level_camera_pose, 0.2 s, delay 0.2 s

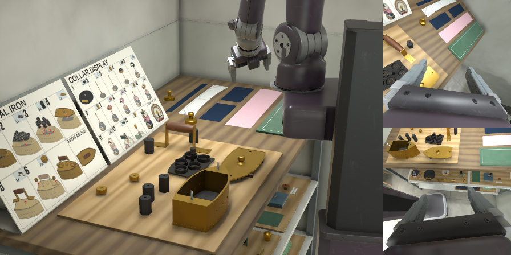R 571 555 1671, -68 73 9, 14 1 99, 94. L 176 522 1750, 10 73 67, 95 -28 16, 94. Base. Camera 818, 0 37 93, 100 -1 0
R643639668432573509514501599094 L544630688510573567595472516094 B500500500

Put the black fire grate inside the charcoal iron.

L535640685500585553593480532044
